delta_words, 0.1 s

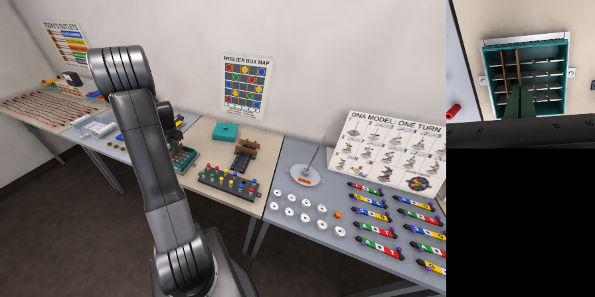R -251 568 626, 0 100 0, 91 0 -41, 1. Base. Camera 1443, 0 67 74, 100 0 0

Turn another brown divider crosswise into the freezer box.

R down 5 close 1 B500500500
